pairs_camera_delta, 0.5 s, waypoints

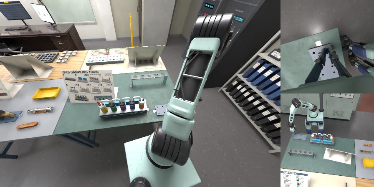R 340 133 796, 0 62 79, 12 78 -61, 14. Base. Head -16 52. Camera 753, 0 -62 -79

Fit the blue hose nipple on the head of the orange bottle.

position x=-11 y=-29 z=-36 rotation rx=+0.1 ry=+0.0 rz=+0.0 grip=-14 | base forward=+0 left=+0 turn_left=+0.0 | head pan=+0.0 tilt=-0.1
